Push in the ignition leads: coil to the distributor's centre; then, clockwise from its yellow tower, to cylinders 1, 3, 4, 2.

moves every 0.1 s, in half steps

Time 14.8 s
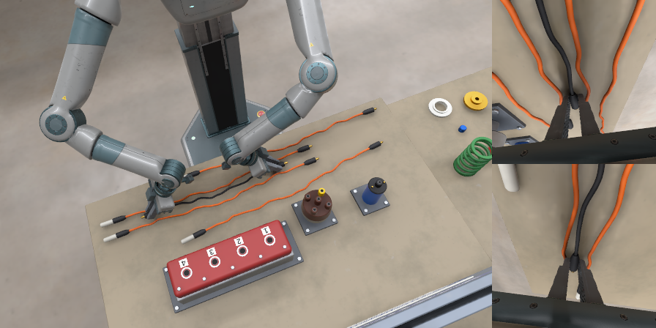C564 R393813357451586484533501406017e354722397 L508813399553583519466500594017e537716423

hold
hold
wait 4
R505494503
R504480499
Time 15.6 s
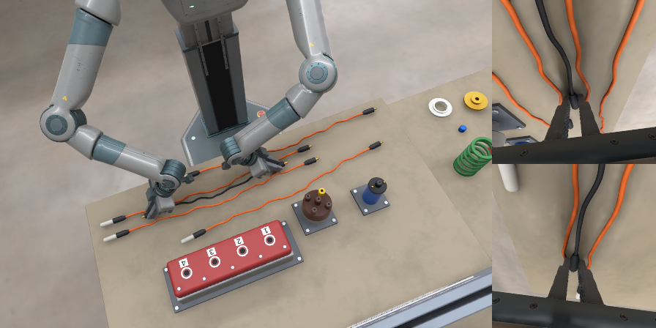C564 R393813357451586484533501406017e354722397 L508813399553582519466500594017e537716423

R512472482
R519468462
R530478444
R536488434
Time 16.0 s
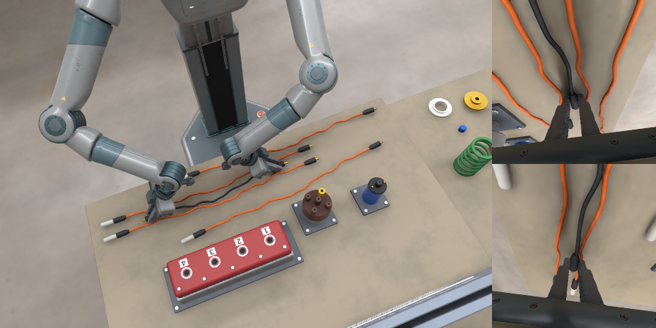C564 R396809352452586484533500406017e356720395 L508813399553583519466500594017e537716423

R533502439
R526514451498500499500
R517520472
R509520487498500499511
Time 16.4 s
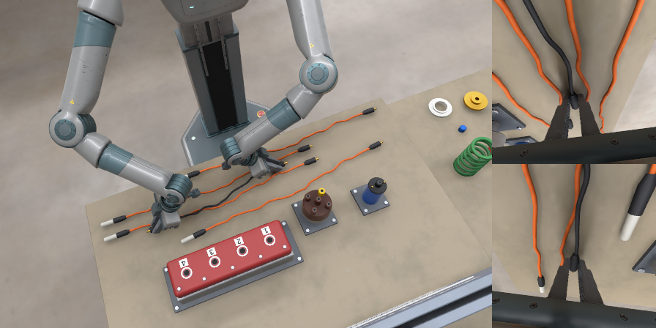C564 R400811343452586484533500406017e363721392 L508813399553583519466500594017e537716423

hold
R502506501
R501502502
hold
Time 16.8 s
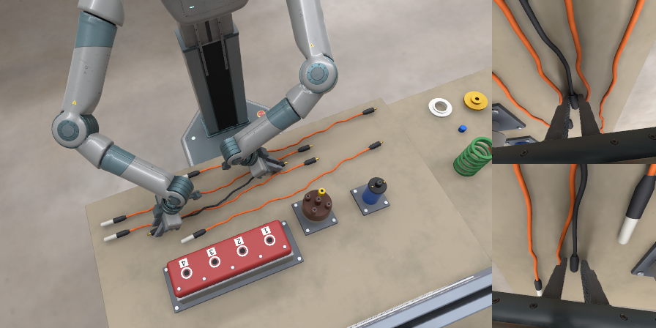C564 R401813342453586483533500406028e364722392 L508813399553582519466500594017e537716423

R501504504
R503506503
R503506503
hold
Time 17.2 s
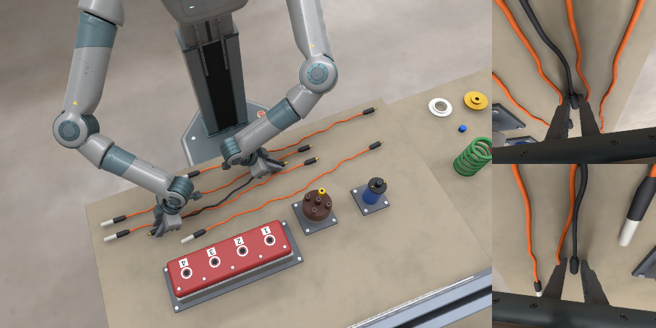C564 R401814342453586483533500406028e364722392 L508813399553582519466500594017e537716423

hold
hold
R501498504500500500472
hold
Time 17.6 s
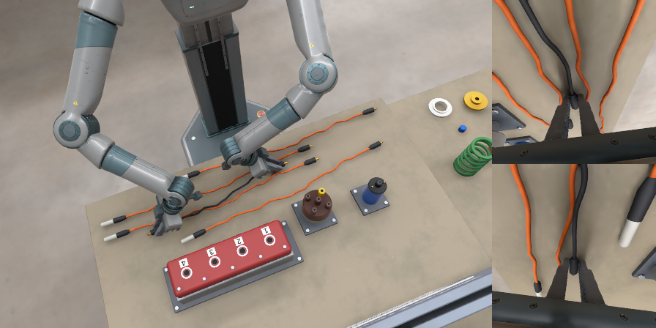C564 R401814342453586483533500406018e364723392 L508813399553582519466500594017e537716423

hold
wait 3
R501488502 L501492502
R502476501 L501482502499498502500
R506452500501502496500 L504462501495496504500
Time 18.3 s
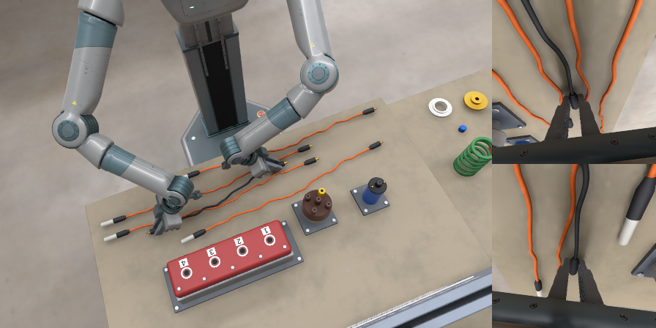C564 R401812342453587483533500406017e364722392 L508812399553583519466500594017e537716423

R515432502501502487500 L508446500492494508500
R538412504502506477500 L518430497485490512500
R562402508504508468500 L527420493478486518500
R594398510504510462500 L541412485473480524500
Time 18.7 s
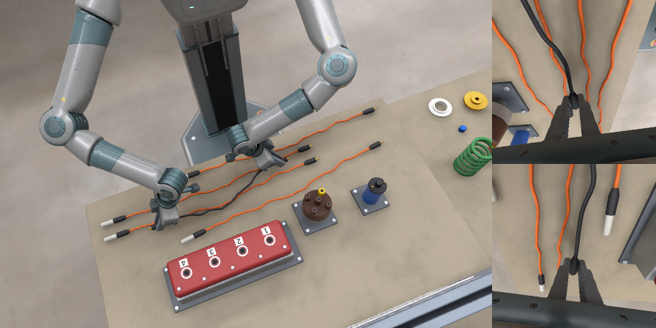C564 R408798343464592486529496405017e359716390 L511801398545588513460507591017e548709423

R618402514504512455500 L556410479469478529500
R634402513504512453500 L568410475465476530500
R641404516503512451500 L576410473461474533500
R641404516503512451500e525500487 L579410472461474533500
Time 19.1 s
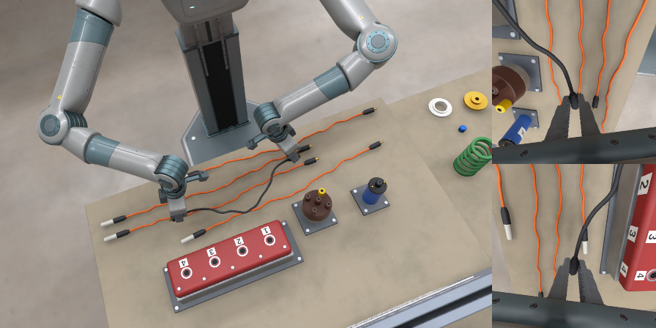C564 R429783344489599489521492403017e359713388 L522786393527596500446516582017e572699431

R639406514503512451500 L581410472461474533500
R639408514505512451500 L581410472459474534500
R640414514505512451500 L583414471459474534500
R643426515503512451500 L587422470459474534500
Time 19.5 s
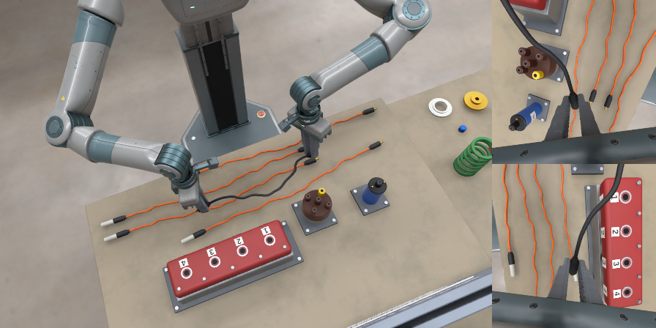C564 R452768346516598492511490401017e364713386 L535772388510598480430521569017e594692448

R647440516503512451500 L591432469459474534500
R650460517503512449500 L597448469459474534500
R654474516503512449500 L603462468459474534500
R654486516503512449500 L609476466459474534500
